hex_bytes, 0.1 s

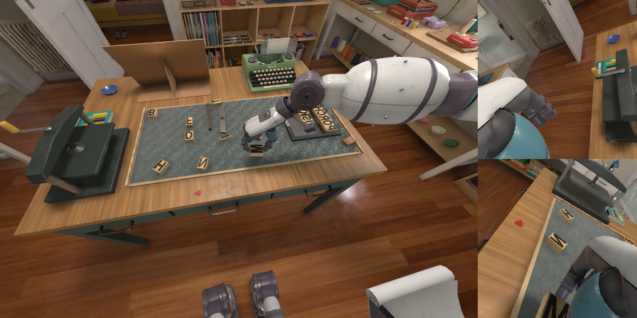R 66 478 361, 0 100 -1, -100 0 1, 27, tips 21 25 153, 22 90 154, 9 54 80. L -598 168 15, 0 100 0, 67 0 -75, 119, tips 22 14 152, 30 -130 154, 6 -130 154. Base. Camera 563, 0 84 54, 100 0 0

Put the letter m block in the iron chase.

78A7647F38007FB9DDE60800800800800800800800800800800800800800800800000800800800800800800800800800800800800
